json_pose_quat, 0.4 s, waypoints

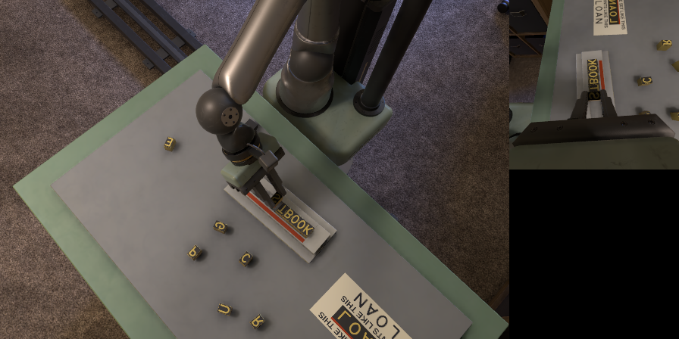R 391 218 933, -5 58 -81, 100 8 0, 23. Base. Camera 602 386 1747, -25 -27 -93, -73 69 0
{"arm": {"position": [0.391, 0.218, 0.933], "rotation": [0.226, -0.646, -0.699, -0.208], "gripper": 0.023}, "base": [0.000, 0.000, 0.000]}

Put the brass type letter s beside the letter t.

{"arm": {"position": [0.391, 0.219, 0.925], "rotation": [0.225, -0.646, -0.699, -0.208], "gripper": 0.000}}
